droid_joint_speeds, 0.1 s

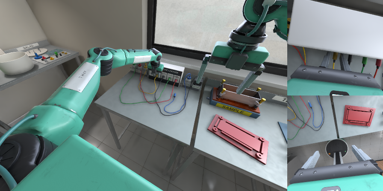R joints 110 24 -80 101 -68 103 -99, 499 -45 1207, 0 0 -100, 0 -100 0, 110. L joints 93 27 -111 51 97 -58 25, 855 302 931, 34 0 -94, 1 -100 1, 32. Torso joints 632. Camera 130 39 1428, 64 34 -69, 47 -89 0

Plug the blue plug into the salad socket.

[0.00, 0.00, 0.00, 0.00, 0.00, 0.00, 0.00, 0.00, 0.03, 0.02, 0.00, 0.05, -0.01, -0.02, 0.03, 0.71, 0.000]
